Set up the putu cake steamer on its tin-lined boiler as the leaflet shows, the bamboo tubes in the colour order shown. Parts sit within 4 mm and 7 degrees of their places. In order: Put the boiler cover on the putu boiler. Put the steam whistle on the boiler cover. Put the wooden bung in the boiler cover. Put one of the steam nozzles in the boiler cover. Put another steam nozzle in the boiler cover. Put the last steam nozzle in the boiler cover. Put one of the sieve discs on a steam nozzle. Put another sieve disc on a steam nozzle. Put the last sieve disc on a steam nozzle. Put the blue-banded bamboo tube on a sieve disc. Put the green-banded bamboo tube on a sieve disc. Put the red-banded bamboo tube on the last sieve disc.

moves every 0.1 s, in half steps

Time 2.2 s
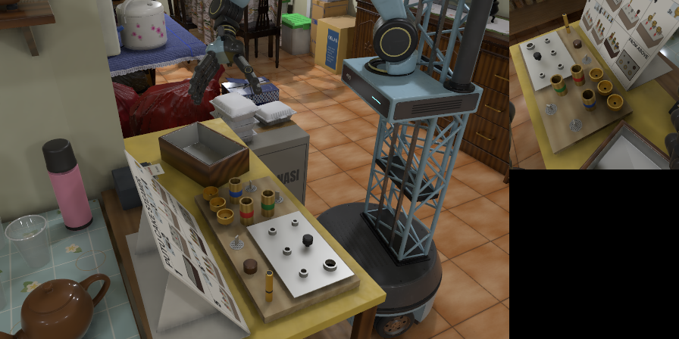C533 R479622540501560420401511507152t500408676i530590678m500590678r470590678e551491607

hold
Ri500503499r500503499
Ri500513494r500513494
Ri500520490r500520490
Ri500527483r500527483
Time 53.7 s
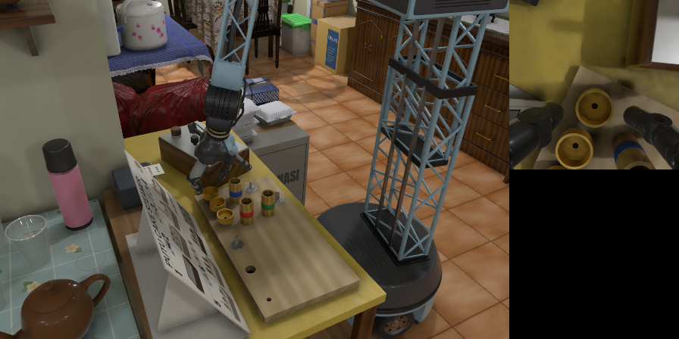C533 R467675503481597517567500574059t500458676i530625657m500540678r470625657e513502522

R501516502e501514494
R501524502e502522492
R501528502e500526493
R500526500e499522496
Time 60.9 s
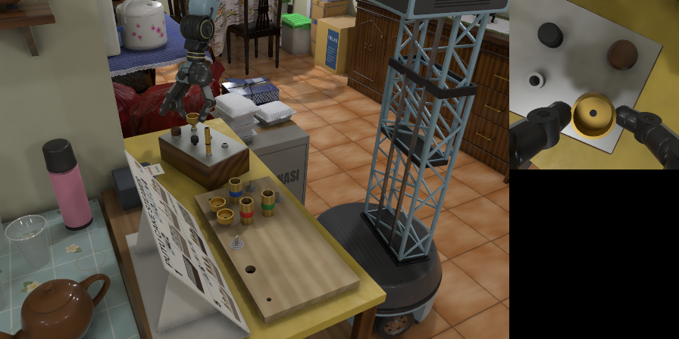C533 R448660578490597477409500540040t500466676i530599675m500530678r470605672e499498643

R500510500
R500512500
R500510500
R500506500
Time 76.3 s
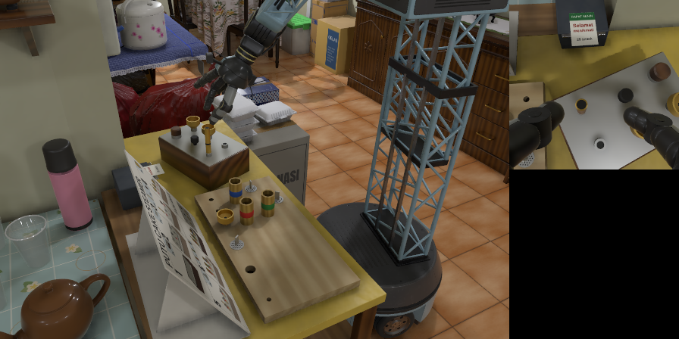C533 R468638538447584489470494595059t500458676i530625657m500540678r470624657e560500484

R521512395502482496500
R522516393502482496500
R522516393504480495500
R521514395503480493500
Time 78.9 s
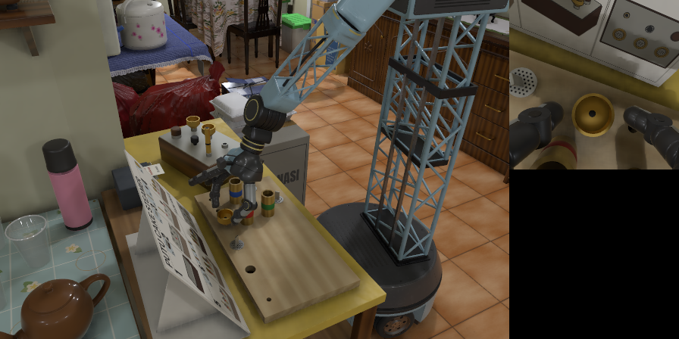C533 R479681478463590477434492574060t500457676i530625657m500540678r470624657e573526477

R500516500
R500508500
hold
hold
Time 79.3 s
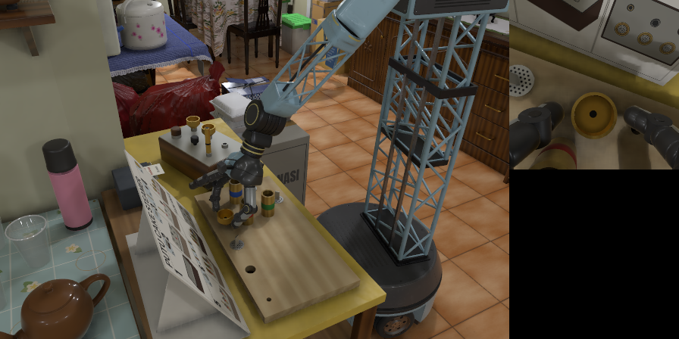C533 R480683478463590477434492574060t500457676i530625657m500540678r470624657e573528477

hold
Rt500504500m500496500
Rt500505500m500495500
Rt500505500m500495500
Rt500505500m500495500
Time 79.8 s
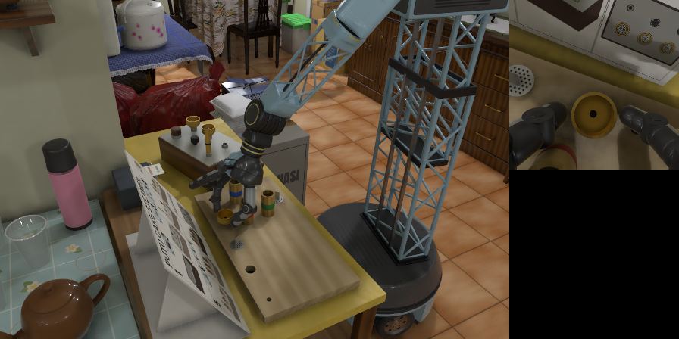C533 R480683478463590477434492574051t500462676i530625657m500536678r470624657e573528477

Rt500505500m500495500
Rt500505500m500495500
Rt500505500m500495500
Rt500502500m500499500
Rt500503499i500499501m500495498r500499501
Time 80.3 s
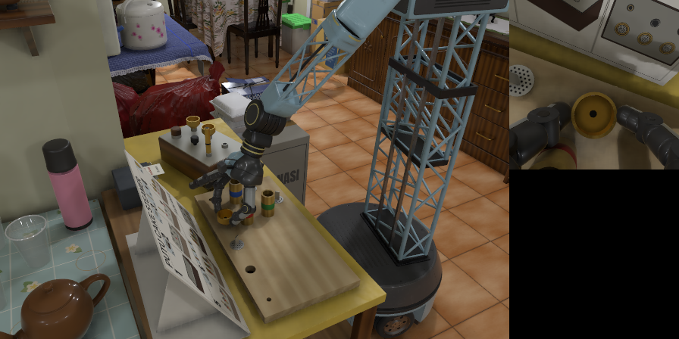C533 R480683478463590477434492574042t500466676i530625657m500532679r470624657e573528477

Rt500506498i500496504m500489497r500496504
Rt500509497i500493506m500485496r500493506
Ri500492507m500487497r500492506
R500492500t500509498i500492506m500486497r500492506
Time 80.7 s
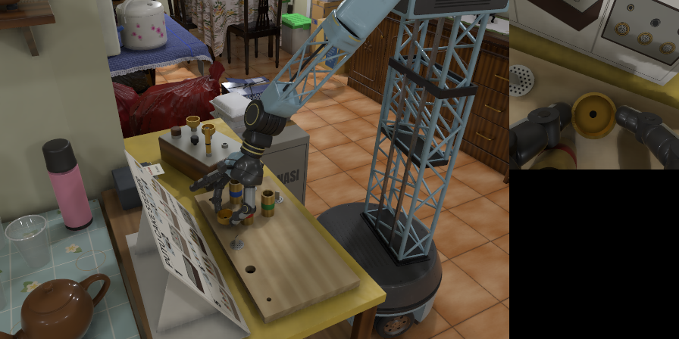C533 R480683478463590477434492574040t500467676i530618663m500530678r470618662e573528477

R500478500i500492506m500486496r500492506
R498458501i500492506r500492505
R499440503501502502500i500492505r500492505
R499422510500506500500i500495503r500492505
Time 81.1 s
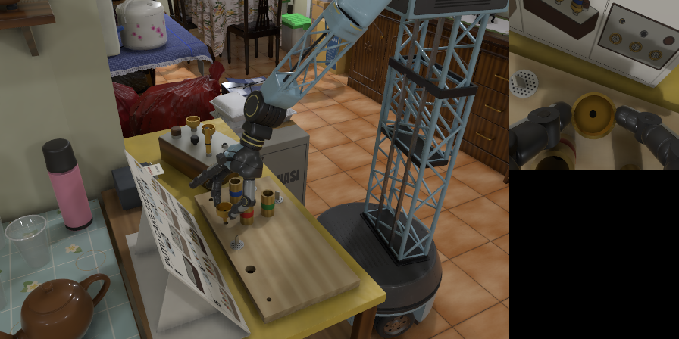C533 R479675478462590477434491575040t500467676i530609670m500530678r470608669e574521477

R500410522500510500500r500492505
R497406543502516499500i500496502r500492504
R498410562502520499500r500492504
R497422582500522500500i500495502r500494503
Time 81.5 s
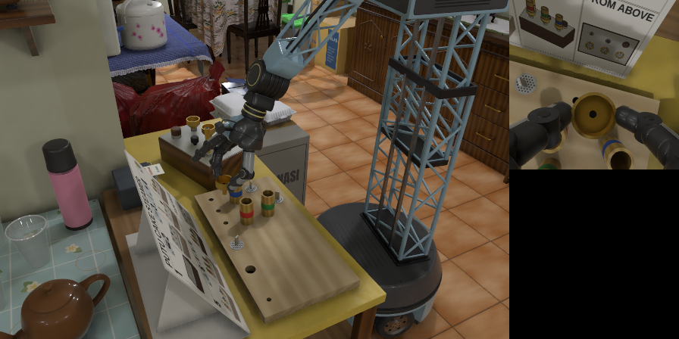C533 R479657486460590481442491581040t500467676i530603673m500530678r470598674e574502479

R495440597500524500500i500495502
R495458607502524499500i500495502
R494472613502526499500i500495502
R495480614502526499500
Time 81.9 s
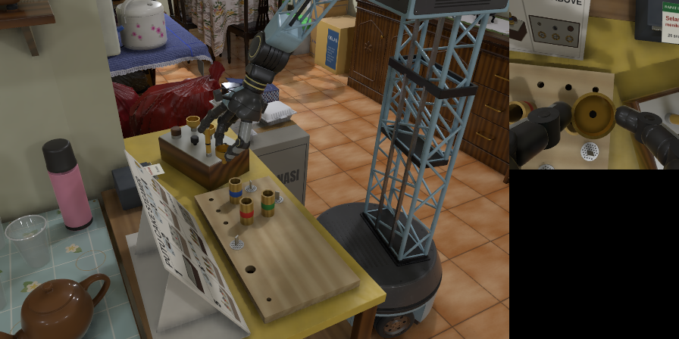C533 R479647507457590488457491590040t500467676i530597675m500530678r470595676e572494481

R495482614500526500500
R495484614500524500500
R493490615500524500500
R494502610502520499500
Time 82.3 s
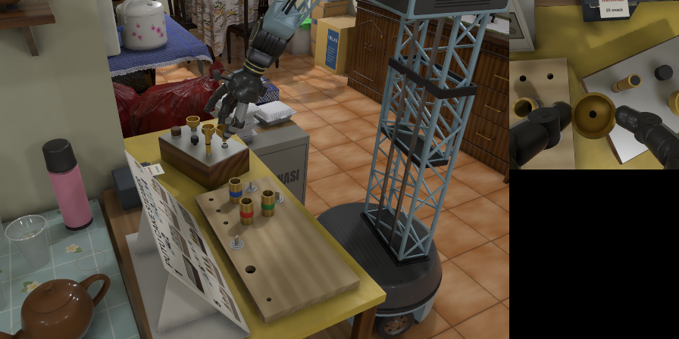C533 R478644531456590496474492596040t500467676i530595676m500530678r470595676e565493484

R496518602502518499500
R497532582500514500500
R499546556501510502500
R500548529501506502500
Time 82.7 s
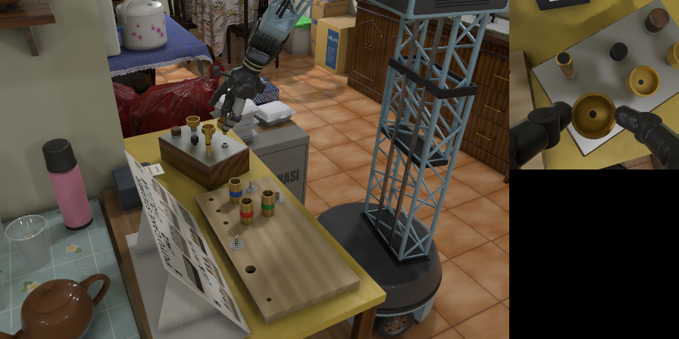C533 R477650548456590500484492598040t500467676i530595676m500530678r470595676e556503486

R501540512
R501524504
hold
R500502500
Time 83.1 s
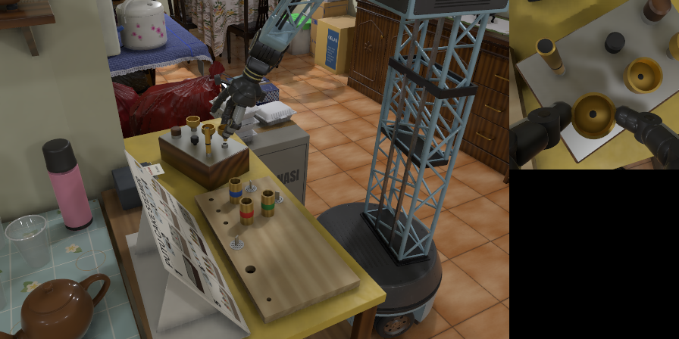C533 R477656550456590501485491598040t500467676i530595676m500530678r470595676e556509485

hold
hold
R499504498
R496508498
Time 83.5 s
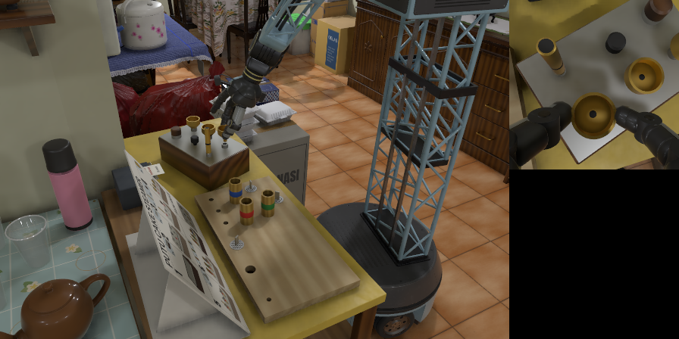C533 R477656550455590501485491598040t500467676i530595676m500530678r470595676e556510485

R497508499
R498506501
R501506502
R500508500
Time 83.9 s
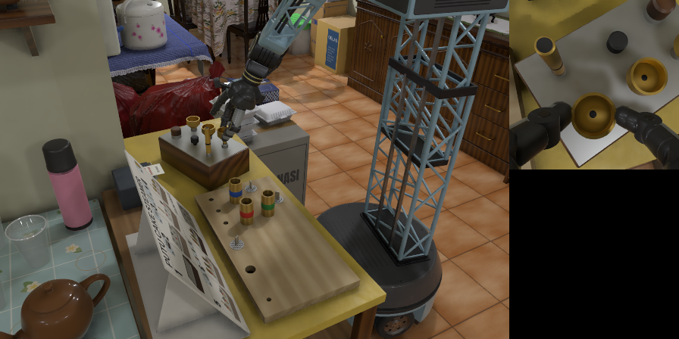C533 R477658550455590501485491598040t500467676i530595676m500530678r470595676e555511485

R500510500
R500510500
R501510502
R500510500
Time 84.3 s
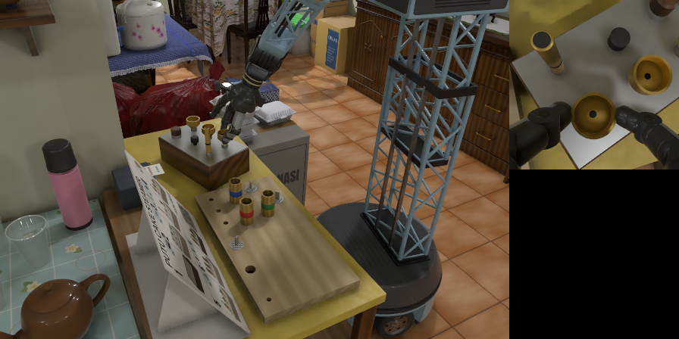C533 R477660550456590501485491598040t500467676i530595676m500530678r470595676e555514485

R500512500
R500510500
hold
hold
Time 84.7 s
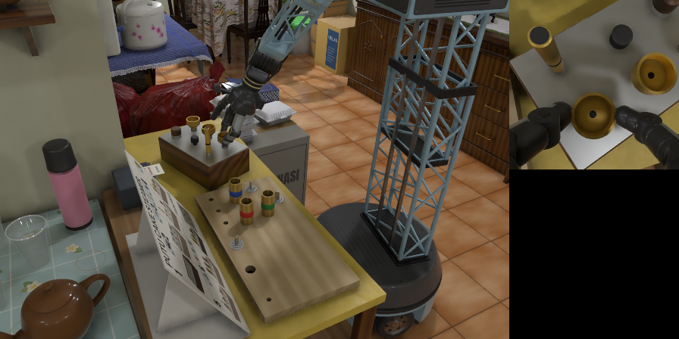C533 R477662549455590501485491598040t500467676i530595676m500530678r470595676e555516485

R500500500
hold
Rt500507498m500490497
R501500502t500502499m500497499
Rt500499500m500501500
hold
Rt500499500
Rt500499500m500501500
Rt500497500m500503500
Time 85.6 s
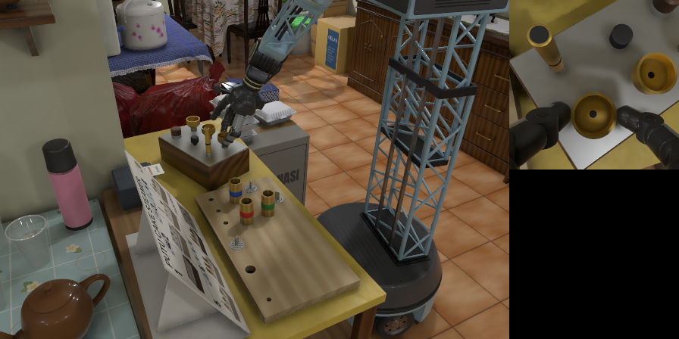C533 R477662549455590501485491598044t500465676i530595676m500532678r470595676e555516485

Rt500493500i500510495m500507500r500510495
Rt500494500i500517491m500506500r500519490
Rt500497500i500517490r500519489
Rt500499500i500516489m500501500r500514490
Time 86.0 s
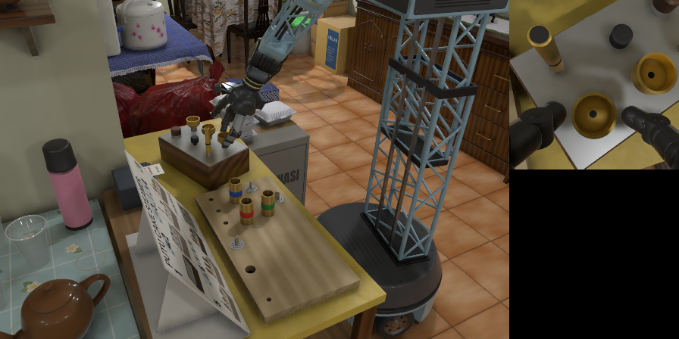C533 R477662549455590501485491598055t500460676i530610668m500538678r470613667e555516484

Ri500513490
Ri500510492r500507495
Rr500506495
Ri500503498
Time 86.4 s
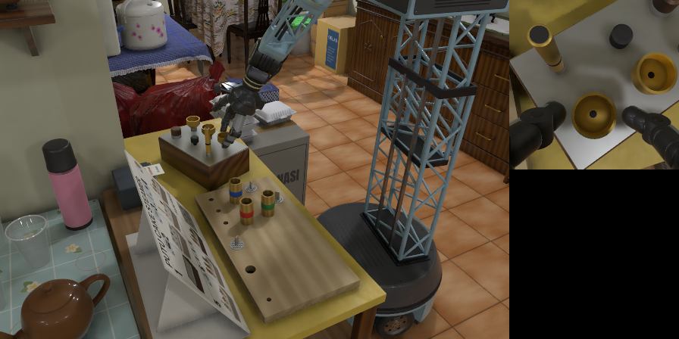C533 R477662549455590501485491598056t500460676i530623659m500539678r470617663e555516484

R500496500r500506494
R500482500
R502466496500502500500
R513458479498510504500
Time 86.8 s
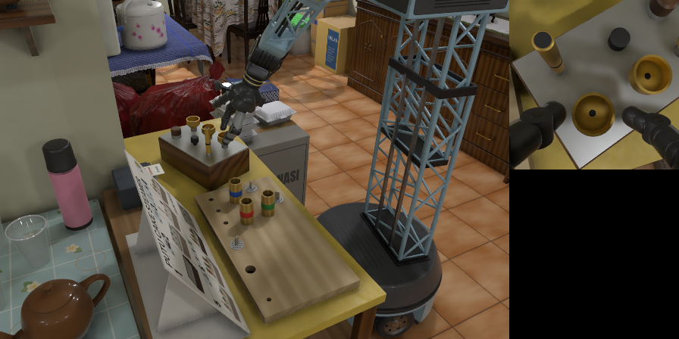C533 R477659549455589502485491599056t500460676i530625657m500539678r470624657e556512485

R523462463496520508500e564470476
R533478452495528511500e602506458
R535496445495532513500e624532451
R534508446496534515500e627546456
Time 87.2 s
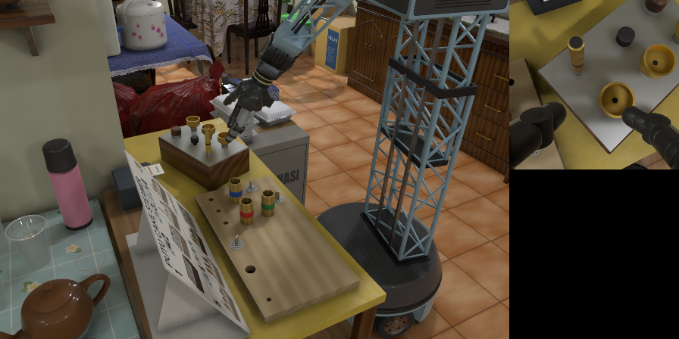C533 R482654540450586507504494600056t500460676i530625657m500539678r470624657e573511478

R530512451497534517500e615540466
R528514455498534518500e606538475
R528518455500534517500e596536481
R529522457501534516500e585534486
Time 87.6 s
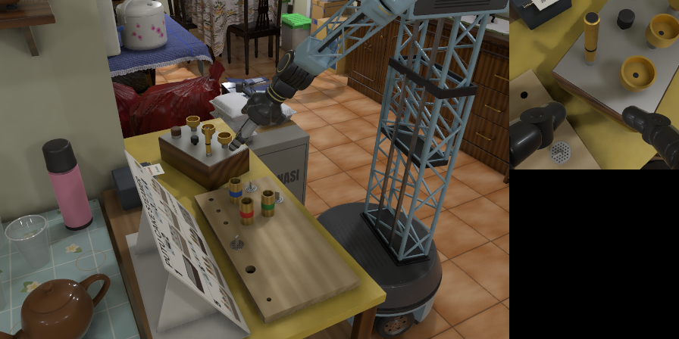C533 R487656532444581517526498597056t500460676i530625657m500539678r470624657e595518472

R526522456501534516500e571528491
R524526457501534516500
R523530458501534516500
R524538460504534517500
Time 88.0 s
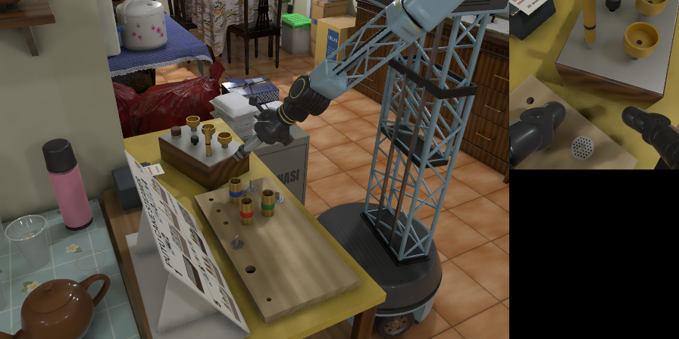C533 R493661522441573533551503586056t500460676i530625657m500539678r470624657e606524471

R521544464506532516500e500532500
R518550469504530514500e479534502
R510552476503526512500e466536503
R508550487502516506500e466532503
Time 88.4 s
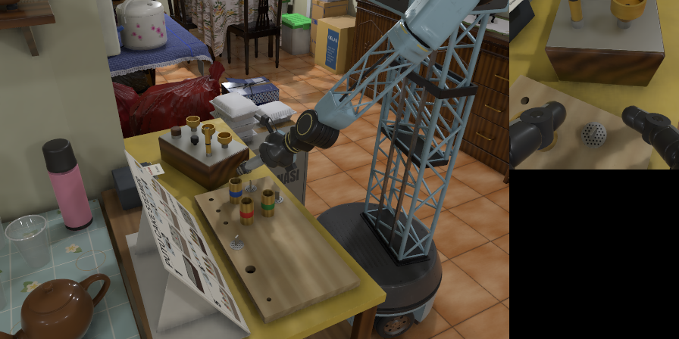C533 R497671516442565549568507573056t500460676i530625657m500539678r470624657e603531471

R504542492501508502500e469524504
R502524499e478516503
R500508500e491504501
hold
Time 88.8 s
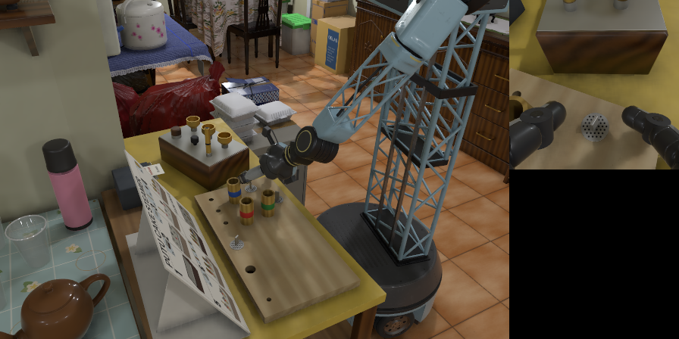C533 R497677515443564551571507570056t500460676i530625657m500539678r470624657e599535472

hold
hold
hold
Rt500503500m500496500
R500500500t500507500m500493500
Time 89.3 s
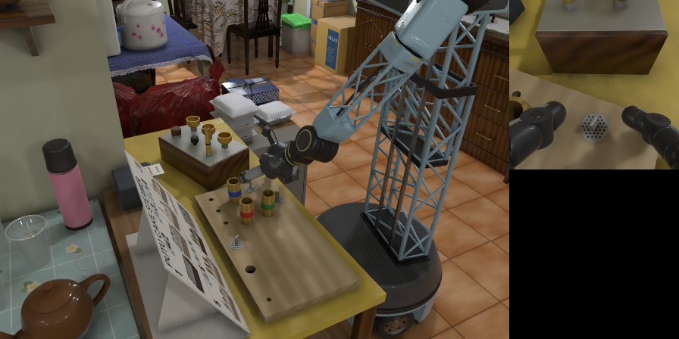C533 R497677515443565551571507570054t500460676i530625657m500538678r470624657e599534472

Rt500510500m500490500
Rt500511500m500489500
Rt500503500m500494499r500500501
Rt500512497i500497503m500482494r500498502
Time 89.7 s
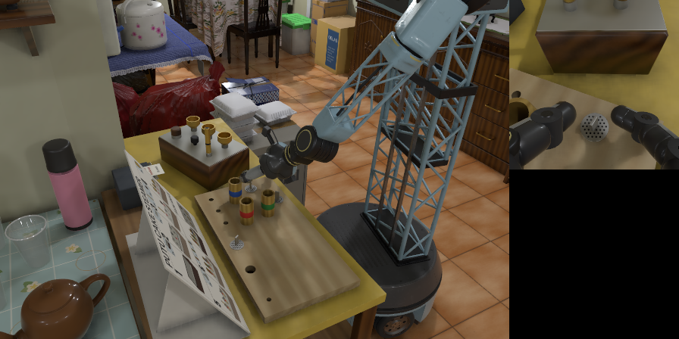C533 R497677515443565551571507570033t500470676i530625657m500526678r470625656e599534472

Rt500502500i500500499m500498500r500500501
Rt500503500i500500499m500498500
Rt500510497i500497502m500487496r500496504
Rt500500501i500502499m500501501r500501500
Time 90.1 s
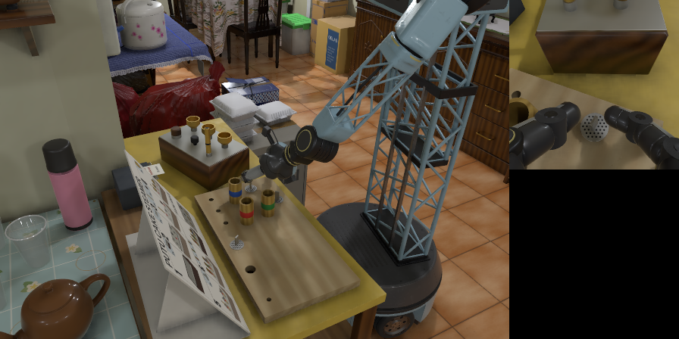C533 R497677515443565551571507570018t500476675i530623658m500517676r470624658e599534472

Rm500507502e496496501
Re484488501
Re468480502
Rm500502501e462480504
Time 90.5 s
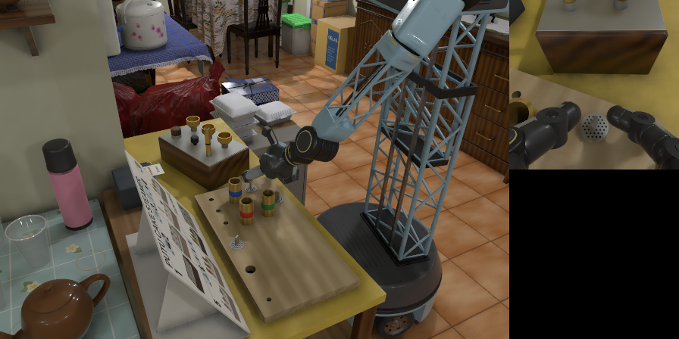C533 R497677515443565551571507570026t500475676i530625657m500523677r470623658e596532472

Re460480505
Re458478506
Re458480506
Re461482507
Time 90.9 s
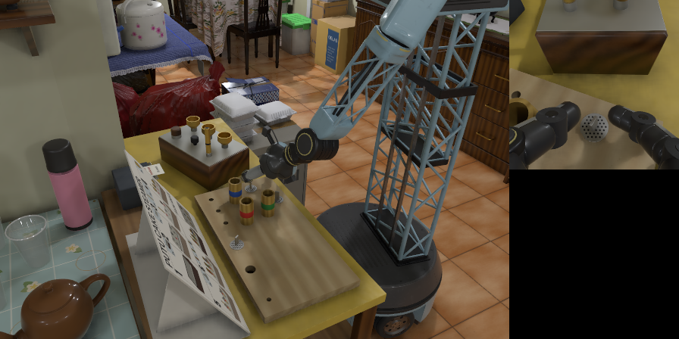C533 R497677515443565551570507571027t500474676i530625657m500524678r470623658e588528473

Re455480508
R500496500
Re447480511
Re439480517
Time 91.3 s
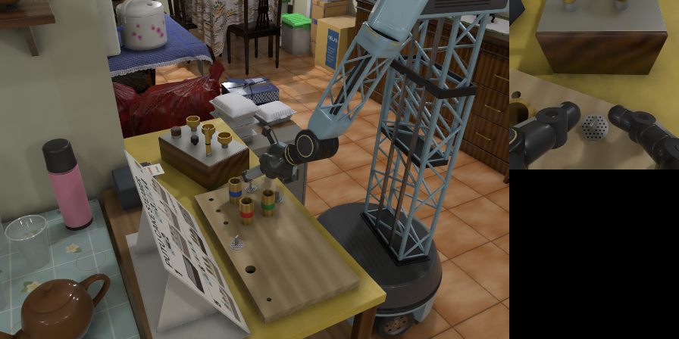C533 R498677515443565551570507571027t500474676i530625657m500524678r470623658e579524475

Re448480516
R499502503502494499500
R499502503503488501500
R502504503504484499500
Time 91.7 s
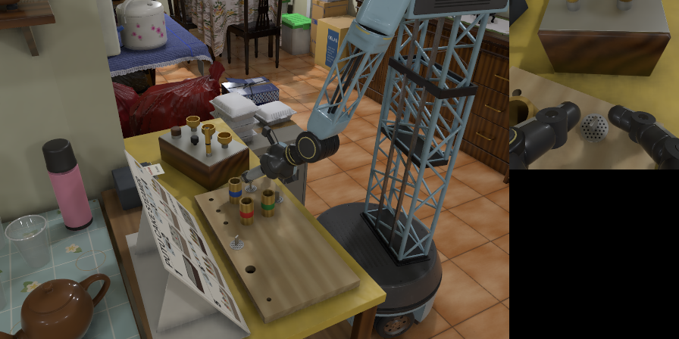C533 R497677515441564549568506574027t500474676i530625657m500524678r470623658e575523476

R501504504504482499500
R501502504504480499500
R501504504504478499500
R502504503504476499500
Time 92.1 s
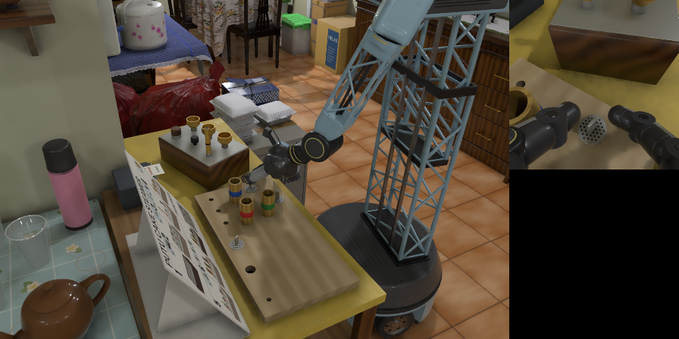C533 R497678515435563542557503582027t500474676i530625657m500524678r470623658e585527474

R499504503504476499500
R501504504504476499500e574542491
R502504503506476501500
R502504503506476501500
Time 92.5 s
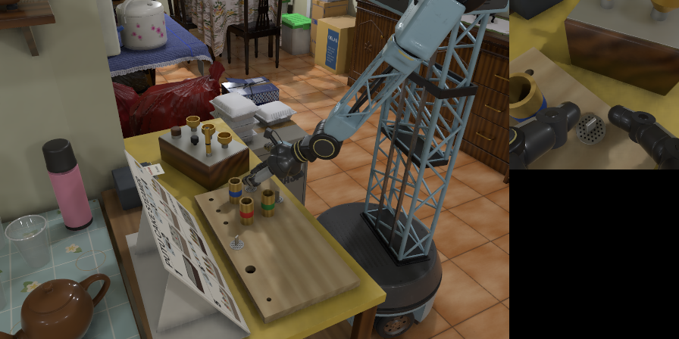C533 R497679516429562533542499591027t500474676i530625657m500524678r470623658e600536472

R501504502506476501500
R501504504506476501500
R501504504506476501500e551542507
R501504504506478501500
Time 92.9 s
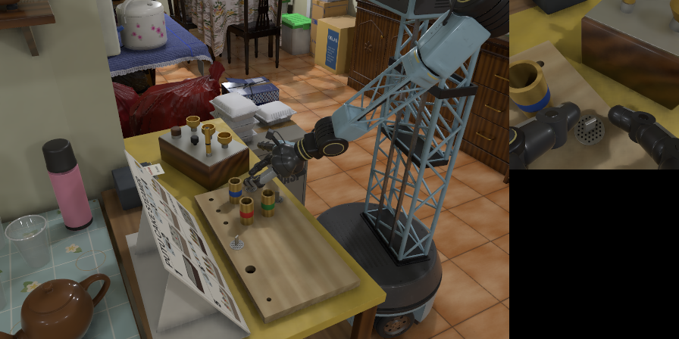C533 R497680516424561523525496597027t500474676i530625657m500524678r470623658e616547473

R499504503504478502500
R499504503504478502500
R501504502504480502500
R501506502503482501500
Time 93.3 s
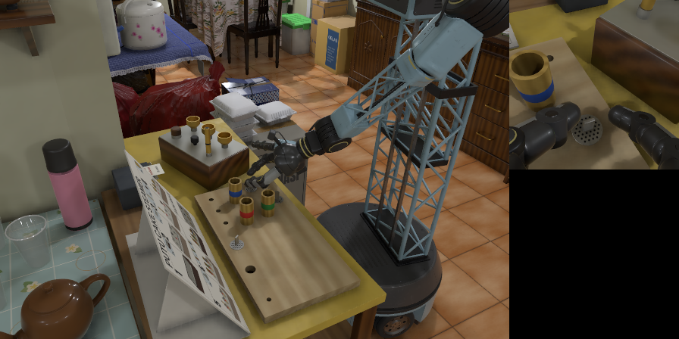C533 R497681516420559513511492599027t500474676i530625657m500524678r470623658e612547472

R501508502501486502500
R499512503501492502500e502518503
R501514502
hold
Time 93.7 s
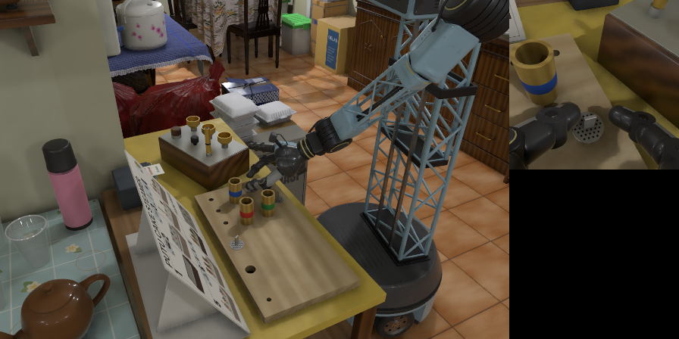C533 R497682516419558508504491600027t500474676i530625657m500524678r470623658e611549473

hold
hold
R500500500
hold
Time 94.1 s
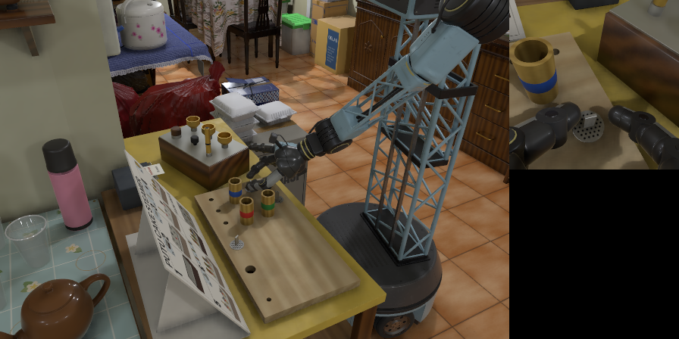C533 R497683516419558508504491600027t500474676i530625657m500524678r470623658e611550473

R501500497
R501500494
hold
hold
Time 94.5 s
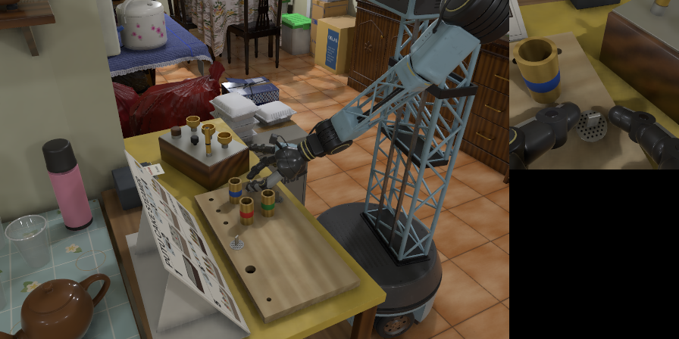C533 R497683515419558508504491600027t500474676i530625657m500524678r470623658e612550473

hold
Rt500503500m500497500
Rt500505500m500495500
Rt500505500m500495500
Rt500505500m500495500
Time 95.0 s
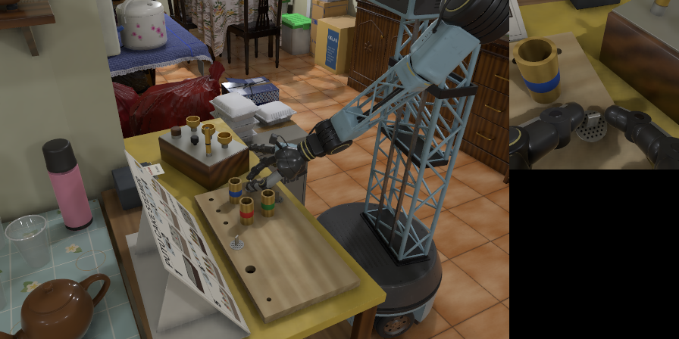C533 R497683515419558508504491600018t500479676i530625657m500520678r470623658e612550473

Rt500505500m500495500
Rt500505500m500495500
Rt500505500m500495500
Rt500501499m500498499
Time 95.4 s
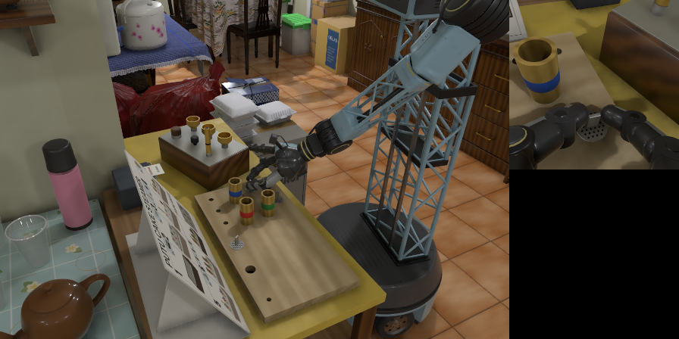C533 R497683515419558508504491600010t500483676i530625657m500516679r470623658e612550473

Rt500504498i500498501m500493497r500499500
Rt500507497i500494505m500488495r500495504
R500494500t500508497i500491508m500487495r500492507
R500482500t500508497i500492506m500487495r500493505
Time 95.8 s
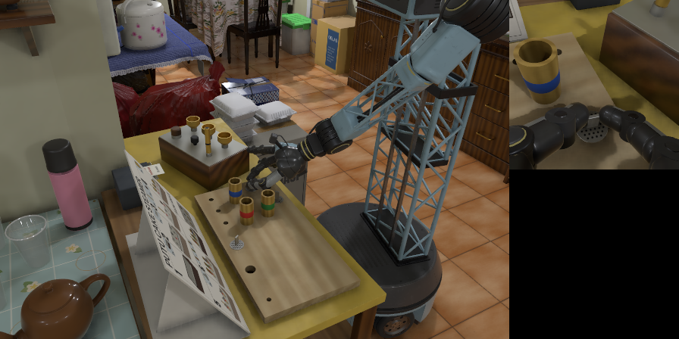C533 R497682515419558508504491600008t500483676i530615665m500515678r470615665e612549473

R499464503500498500500t500509497i500494504r500495504
R499448506500494500500i500495504r500495504e486452493
R493432512500488500500i500493504r500493504e477436491
R487418521500480500500t500508497i500493504r500497502e458432495
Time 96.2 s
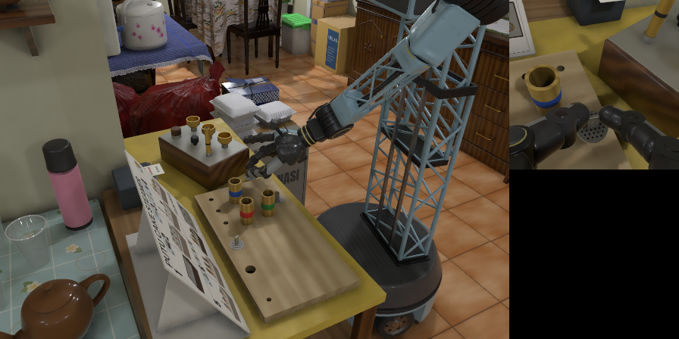C533 R497671517419558503498491600008t500483676i530607671m500515678r470605672e609540472

R477410534500474500500e438432498
R468414553500468500500i500494503e422448502
R459424571500464500500e404484511
R452442586498462501500i500495503r500503498e390522519
